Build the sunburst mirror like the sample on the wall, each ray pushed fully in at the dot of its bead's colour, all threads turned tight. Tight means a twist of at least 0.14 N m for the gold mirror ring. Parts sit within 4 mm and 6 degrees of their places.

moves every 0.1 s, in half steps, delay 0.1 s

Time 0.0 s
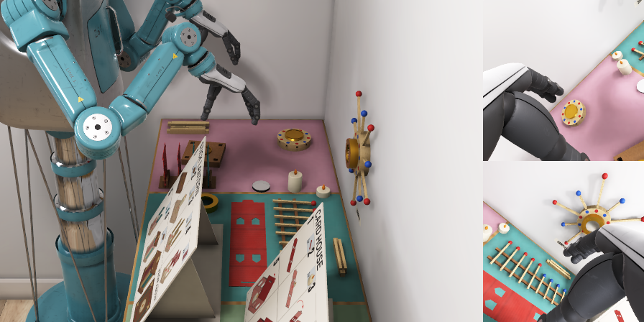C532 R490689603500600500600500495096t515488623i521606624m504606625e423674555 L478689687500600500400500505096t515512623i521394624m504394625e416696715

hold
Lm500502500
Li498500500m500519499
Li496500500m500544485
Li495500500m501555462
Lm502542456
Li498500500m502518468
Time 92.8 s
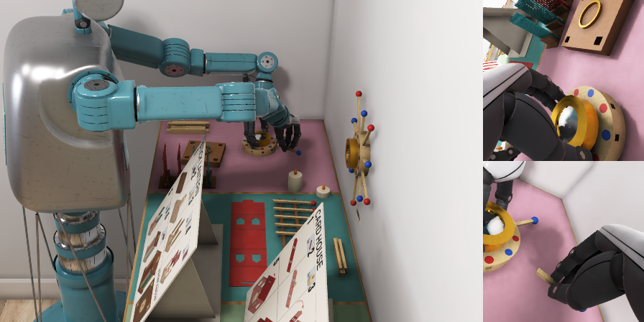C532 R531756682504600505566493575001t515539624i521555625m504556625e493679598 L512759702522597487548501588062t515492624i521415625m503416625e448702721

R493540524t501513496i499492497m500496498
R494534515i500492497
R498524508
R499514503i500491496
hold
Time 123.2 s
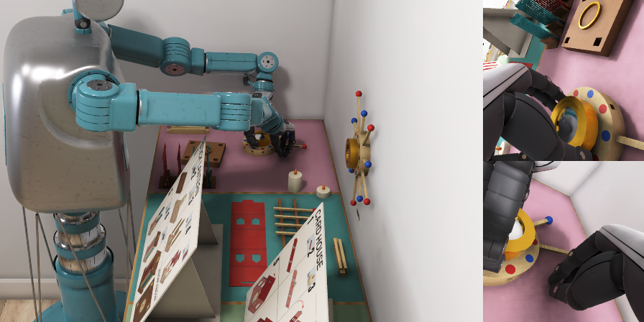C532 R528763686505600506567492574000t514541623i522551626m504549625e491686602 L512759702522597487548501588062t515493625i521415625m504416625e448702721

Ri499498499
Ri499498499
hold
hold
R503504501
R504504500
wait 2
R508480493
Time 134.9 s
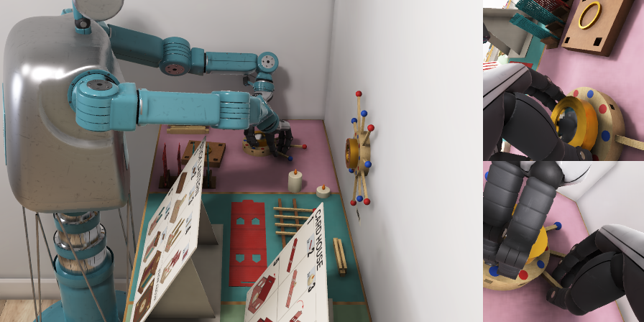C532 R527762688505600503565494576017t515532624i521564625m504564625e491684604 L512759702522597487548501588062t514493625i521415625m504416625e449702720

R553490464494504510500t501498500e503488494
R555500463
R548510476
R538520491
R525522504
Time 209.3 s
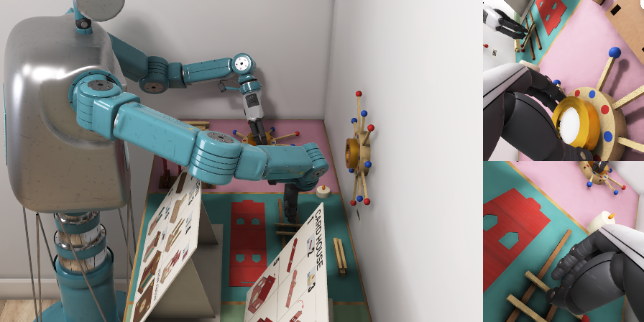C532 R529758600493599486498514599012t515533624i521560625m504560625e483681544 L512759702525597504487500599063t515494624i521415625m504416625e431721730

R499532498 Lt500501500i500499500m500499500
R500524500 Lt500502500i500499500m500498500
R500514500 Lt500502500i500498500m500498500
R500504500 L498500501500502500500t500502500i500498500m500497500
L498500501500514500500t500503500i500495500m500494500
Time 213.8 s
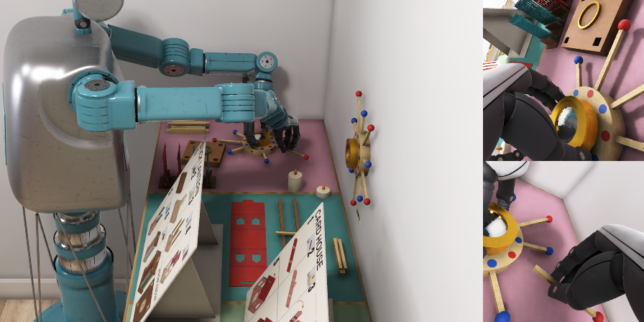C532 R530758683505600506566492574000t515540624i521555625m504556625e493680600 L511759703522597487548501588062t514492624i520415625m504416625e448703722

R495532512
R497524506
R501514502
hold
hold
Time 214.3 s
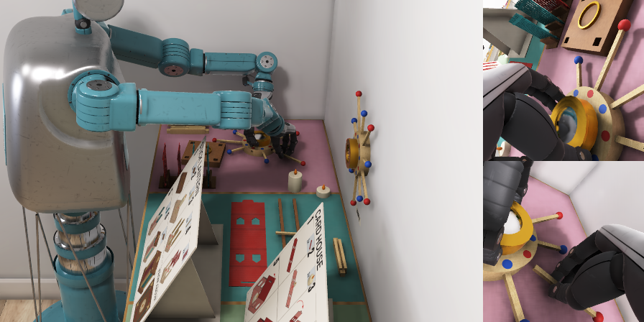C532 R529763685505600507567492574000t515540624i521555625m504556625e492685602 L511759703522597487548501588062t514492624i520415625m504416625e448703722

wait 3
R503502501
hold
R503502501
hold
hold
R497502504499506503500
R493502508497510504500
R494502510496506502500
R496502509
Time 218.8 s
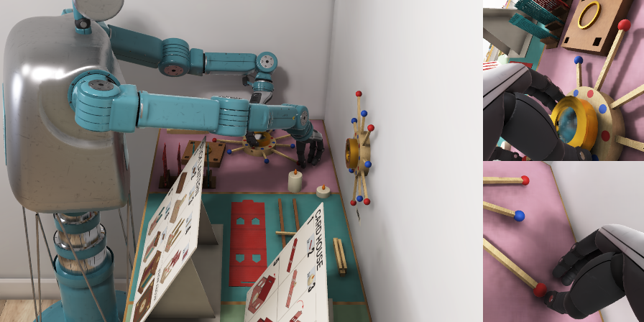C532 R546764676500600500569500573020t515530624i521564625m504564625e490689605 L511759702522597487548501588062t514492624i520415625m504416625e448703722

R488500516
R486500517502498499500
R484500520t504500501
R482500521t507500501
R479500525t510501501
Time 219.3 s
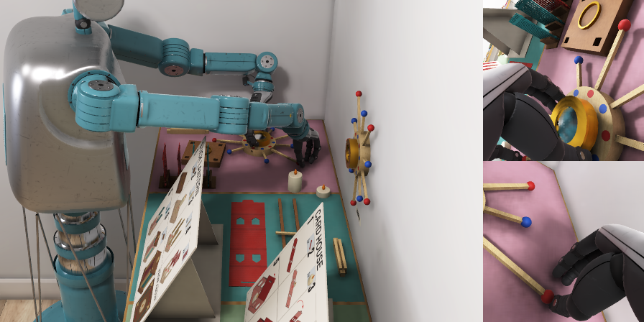C532 R544764678501600500568499573022t506528624i521564625m504564625e490688605 L511759702522597487548501588062t514493624i521415625m504416625e448703722

R478502526t514502501
R475502530t517503501
R475502530t519504501
R479500525t521505500
Rt522505500
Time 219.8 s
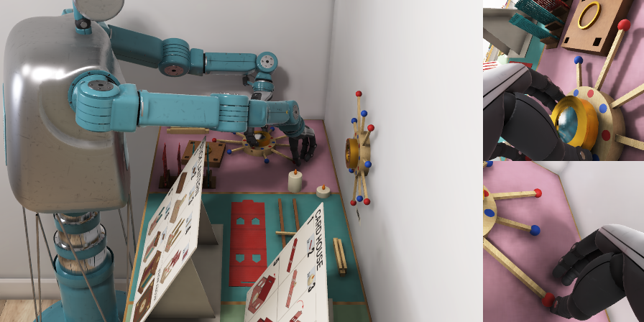C532 R542764681501600500568500574022t507527624i521564625m504564625e490688606 L511759703522597487548501588062t515493624i521415625m504416625e448703722

Rt522505499
Rt521505499
Rt521505498
R484502520t521505498
R481502524
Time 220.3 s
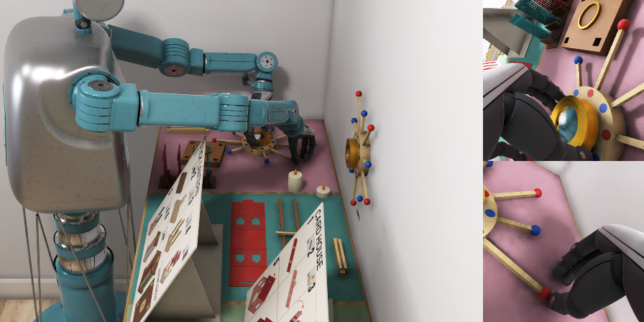C532 R542764680501600499568500573019t513530624i521564625m504564625e490688607 L511759703522597487548501588062t516493624i521415625m504416625e448703722

R479502525t521504498
Rt521503498
Rt522503498
hold
Rt523503499
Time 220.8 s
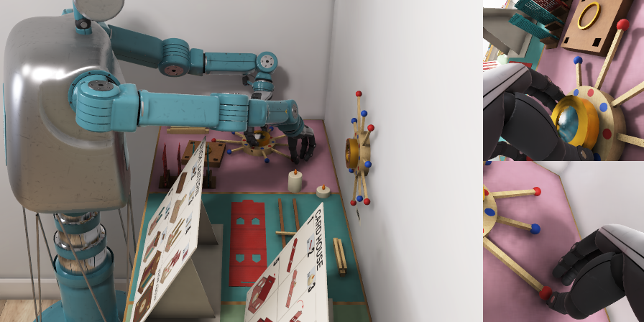C532 R542764681501600499568500573019t513530624i521564625m504564625e489688607 L511759703522597487548501588062t516493624i521415625m504416625e448703722

R484502520t513503500i500498500m500497500
R500502504t506502500m500499499 L501514497
R517498489502502504500t504508498i499494498m500496498 L500508500
R524482482t504516496i499490497m500495498e505488493 L500502500
R522462481t502519494i499488496m500493498 L500494500501500502500
R508440477499498498500 L500476500
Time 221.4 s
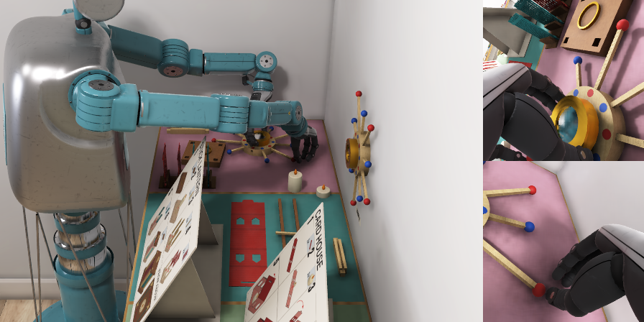C532 R545761678500600500568500573002t516541622i520556623m504559624e491686605 L511759703522597488547500588062t516492624i521415625m504416625e447703722

R493428467497492499500t499490504i501506503m500502502 L500460500500498500500
R478438444495486498500t499491503i501505502m500504502 L501466493499486498500
R465456423492480498500t499490503i501505502m500504502e516442409 L500480487500472500500
R462470409489476497500 L500490484500464500500
R463476406490474499500 L502496483500462500500
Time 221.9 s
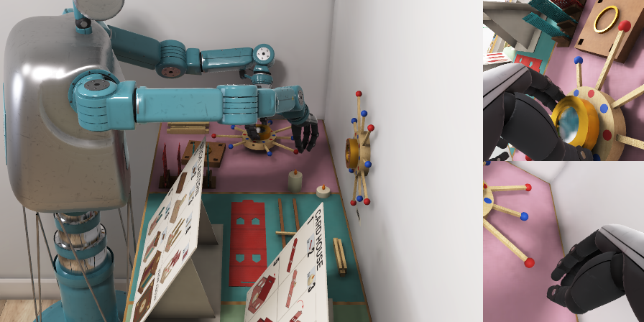C532 R540746664503600496559502581010t515535624i521560625m504560625e495671583 L512752701523597491535500594062t515493625i521415625m504416625e442709727

R468482404491474500500 L500500484497462499500
R473488401492472502500 L501500486497462499500
R480496397493472504500e483492414 L500500491500460500500t502477498
R486504396494472506500 L502498495500460500500
R491510396493474508500 L500498500500462500500
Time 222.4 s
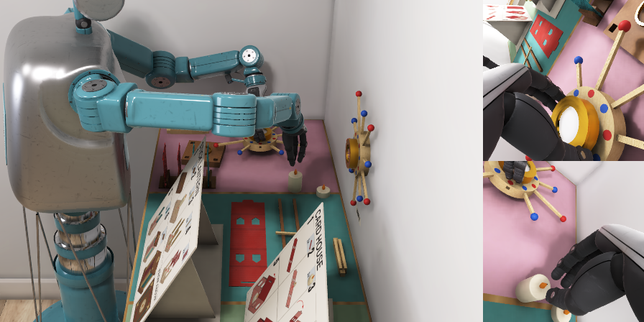C532 R533743638505599490538508592012t515534624i521560625m504560625e491667559 L512752698525597500499500600062t516493625i521415625m504416625e434718729

R492516397494474510500 L500500504500462500500
R495520398497474511500 L500500504500460500500
R495522400497476511500 L499500507500460500500
R496524404499476510500 L499498507500462500500
R495526412499478510500e481516469 L499498507500462500500
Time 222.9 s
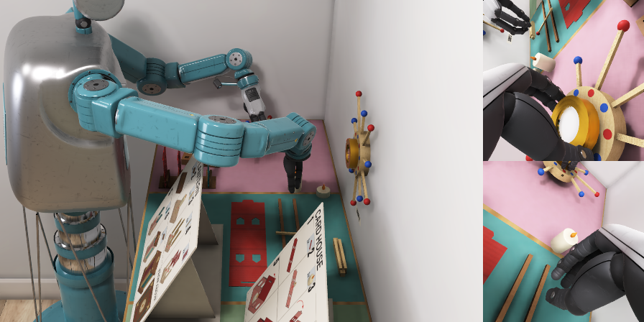C532 R530747611499599487514513598012t515534624i521560625m504560625e483675543 L512752700524597509464500593062t516492625i521415625m504416625e427724730

R496524422499482510500 L501498506499464498500
R498522433499484507500 L501500506499466498500
R499526448498488505500 L500502504500470500500
R498530462498492505500 L499502503500476500500
R498528480499496503500 L499518503500484500500
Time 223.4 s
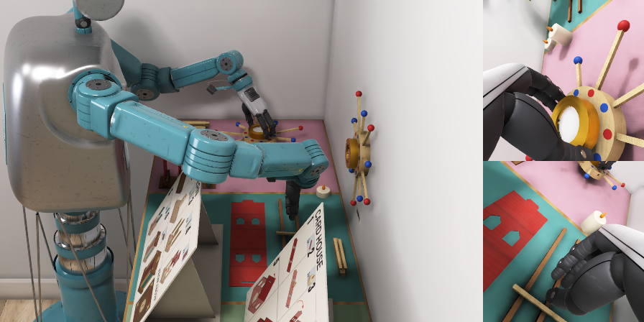C532 R529754593494599487499513599012t515534624i521560625m504560625e481679539 L512752701520597516437501578062t516492625i521415625m504416625e423728729

R501524493 L499532503500492500500
R500514500 L500534500
L500522500
R500500500 L500510500
hold
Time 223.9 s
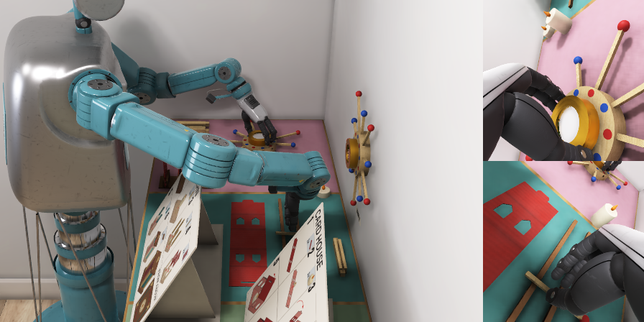C532 R529758591493599486498514599012t515534624i521560625m504560625e481680540 L512759702519597517433501574062t516492625i521415625m504416625e421730728

hold
hold
hold
hold
R498500501
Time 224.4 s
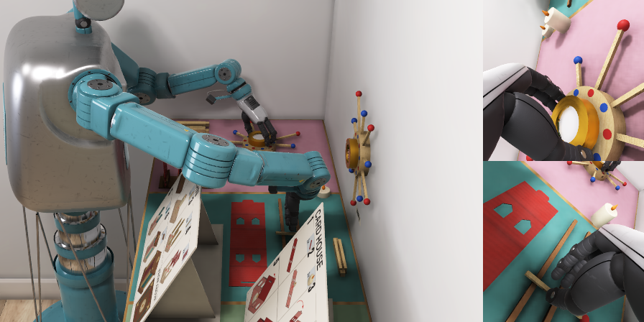C532 R529758591493599486498514599012t515534624i521560625m504560625e481680540 L512759702519597517433501574062t516492625i521415625m504416625e421730728

hold
hold
hold
hold
hold
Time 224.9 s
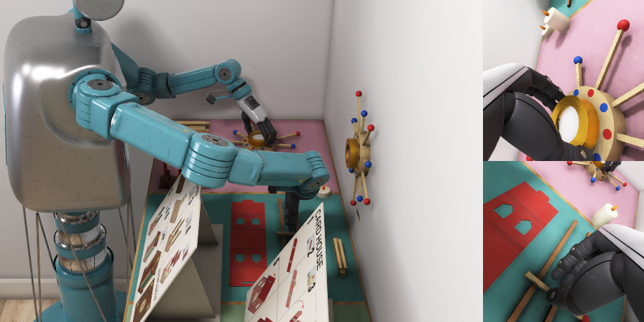C532 R529758591493599486498514599012t515534624i521560625m504560625e481680540 L512759702519597517433501574062t516492625i521415625m504416625e421730728

hold
hold
hold
hold
hold
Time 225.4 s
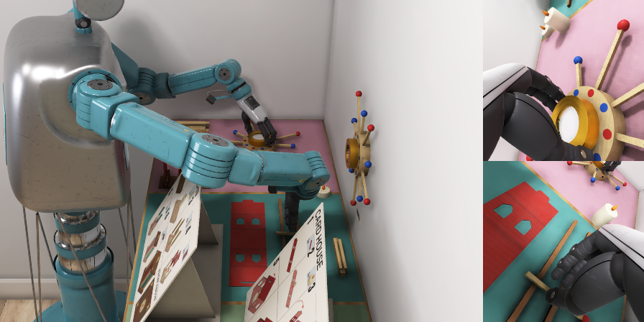C532 R529758591493599486498514599012t515534624i521560625m504560625e481680540 L512759702519597517433501574062t516492625i521415625m504416625e421730728

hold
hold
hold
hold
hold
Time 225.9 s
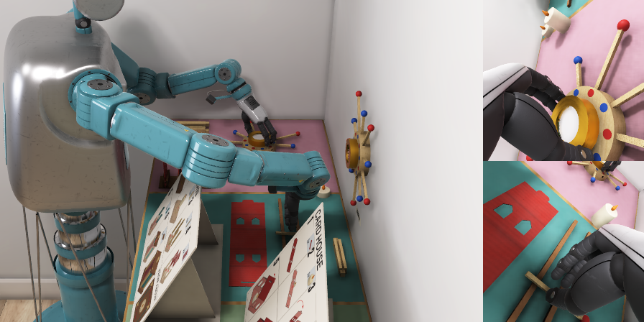C532 R529758591493599486498514599012t515534624i521560625m504560625e481680540 L512759702519597517433501574062t516492625i521415625m504416625e421730728

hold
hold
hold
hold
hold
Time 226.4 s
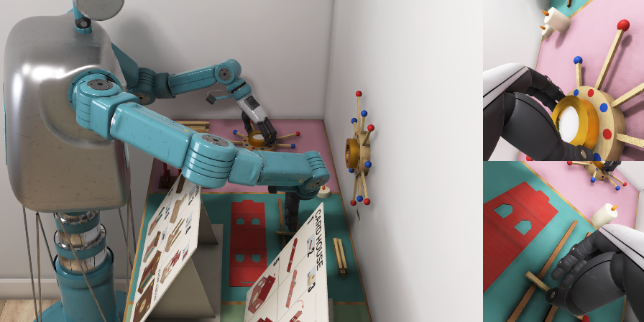C532 R529758591493599486498514599012t515534624i521560625m504560625e481680540 L512759702519597517433501574062t516492625i521415625m504416625e421730728

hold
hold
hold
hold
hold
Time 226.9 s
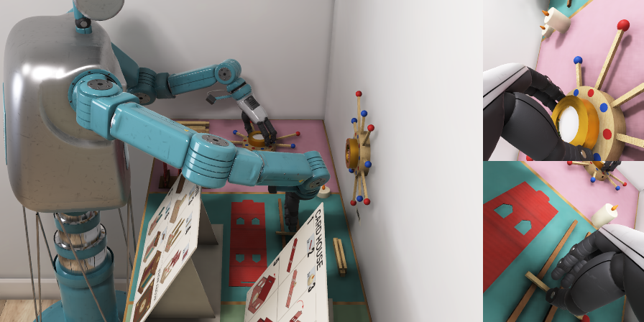C532 R529758591493599486498514599012t515534624i521560625m504560625e481680540 L512759702519597517433501574062t516492625i521415625m504416625e421730728

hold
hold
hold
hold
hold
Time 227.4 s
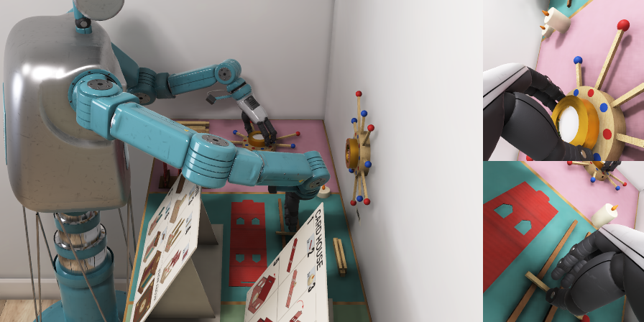C532 R529758591493599486498514599012t515534624i521560625m504560625e481680540 L512759702519597517433501574062t516492625i521415625m504416625e421730728

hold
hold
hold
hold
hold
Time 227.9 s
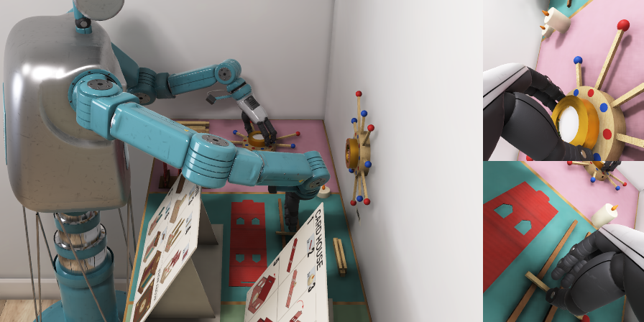C532 R529758591493599486498514599012t515534624i521560625m504560625e481680540 L512759702519597517433501574062t516492625i521415625m504416625e421730728

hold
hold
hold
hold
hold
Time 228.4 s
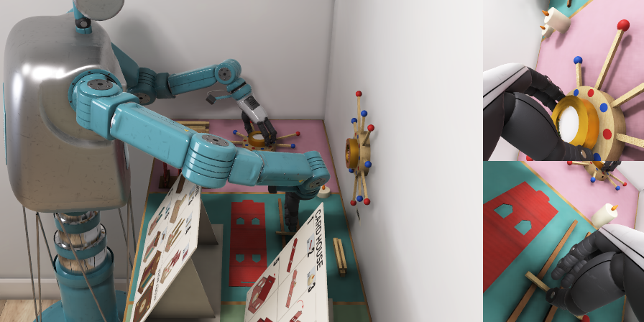C532 R529758591493599486498514599012t515534624i521560625m504560625e481680540 L512759702519597517433501574062t516492625i521415625m504416625e421730728

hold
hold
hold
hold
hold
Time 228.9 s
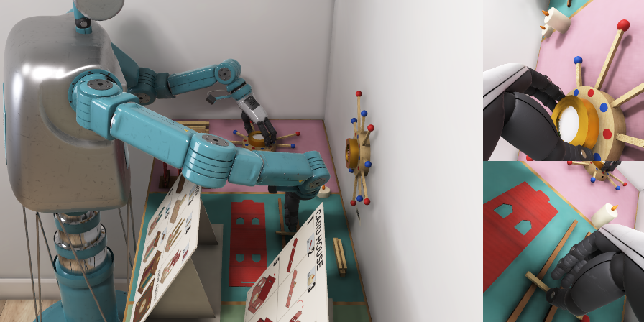C532 R529758591493599486498514599012t515534624i521560625m504560625e481680540 L512759702519597517433501574062t516492625i521415625m504416625e421730728

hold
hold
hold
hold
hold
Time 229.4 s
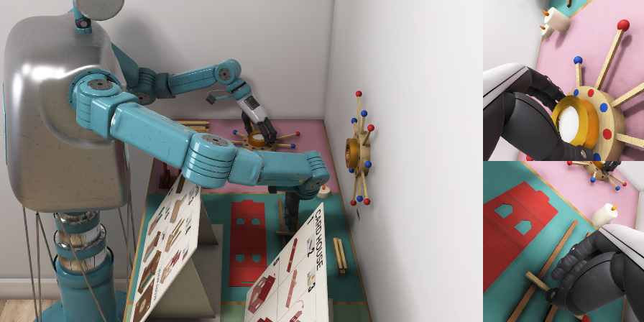C532 R529758591493599486498514599012t515534624i521560625m504560625e481680540 L512759702519597517433501574062t516492625i521415625m504416625e421730728

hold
Lt500477498
hold
hold
hold
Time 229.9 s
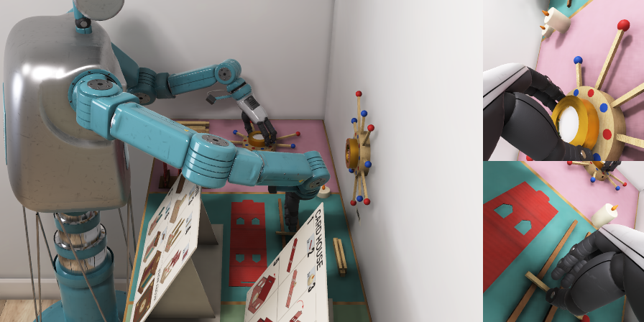C532 R529758591493599486498514599012t515534624i521560625m504560625e481680540 L512759702519597517433501574062t516492625i521415625m504416625e421730728

hold
hold
hold
hold
hold
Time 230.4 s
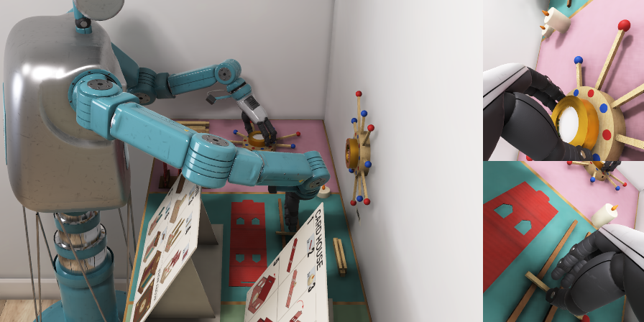C532 R529758591493599486498514599012t515534624i521560625m504560625e481680540 L512759702519597517433501574062t515492625i521415625m504416625e421730728

hold
R500514500 L498500501t501484499i500511499m500506499
R499530498 Lt500495500i500503500m500502500
R499532498500498500500 Lt500501500i500499500m500499500
R500524500 L500498500t500501500i500499500m500499500
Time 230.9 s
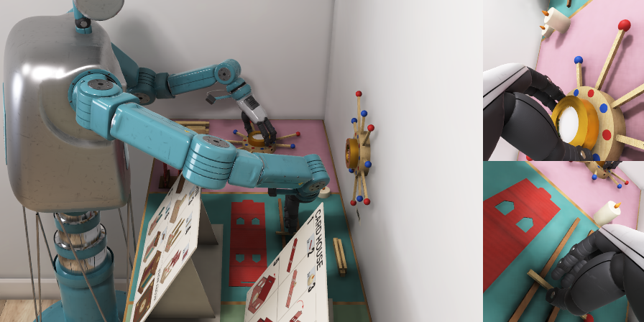C532 R529762591493599486497514599012t515534624i521560625m504560625e481682541 L512759702519597517433501574064t515494625i521413625m504415625e421730728

R500512500 Lt500502500i500498500m500498500
R500504500 L500500500500502500500t500502500i500498500m500498500
L500500500500514500500t500505500i500495500m500494500
L498500501500528500500t500503500i500496500
L499500503500536500500i500498500
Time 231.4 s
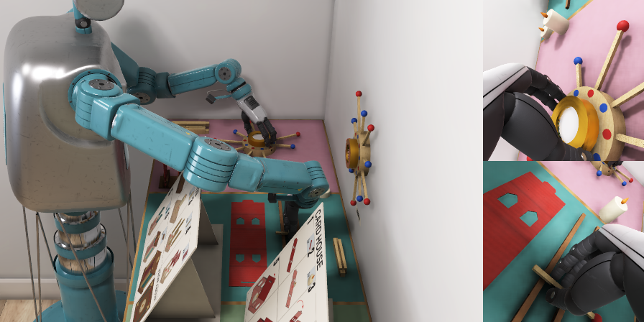C532 R529764591493599486497514599012t515534624i521560625m504560625e481683541 L512759702520597515438501579073t515497625i521409625m504410625e422728729

L499500503500538500500
L499500503500538500500
L498500501500536500500
L500500500500536500500
L500500500500538500500
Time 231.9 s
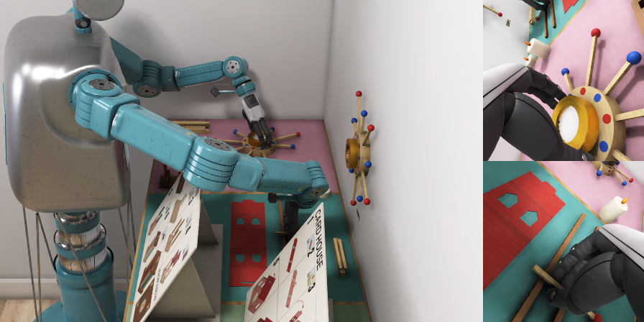C532 R529764591493599486497514599012t515534624i521560625m504560625e481683541 L512759702525597508468500595075t515498625i521408625m504408625e427723731

L499500503500538500500
L499500503500536500500
L501500502500536500500
L500500500500536500500
L501500502502536499500
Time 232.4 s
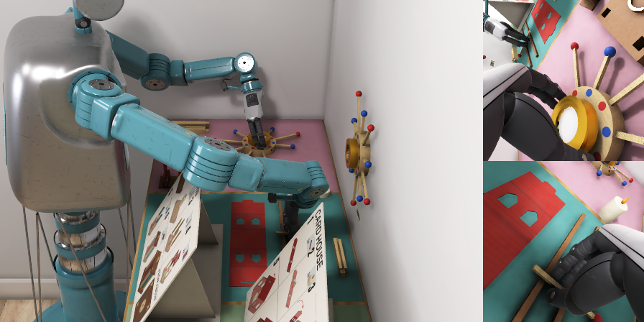C532 R529764591493599486497514599012t515534624i521560625m504560625e481683541 L512759702526597499502501600075t515498625i521408625m504408625e434717730

L501500502503536501500
L501500502501536502500
L501500502500538500500
L501500502502538499500
L501498502502534499500
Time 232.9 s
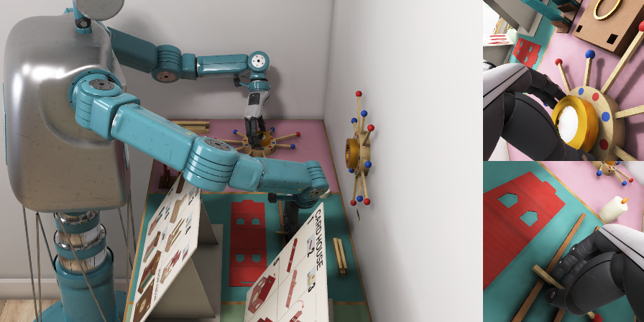C532 R529764591493599486497514599012t515534624i521560625m504560625e481683541 L512759702524597491536500593075t515498625i521408625m504408625e444707725

L500500500500520500500
L500500500500508500500
hold
hold
Rt500502500i500497500m500497500 L500500500501498502500t500498500i500503500m500503500
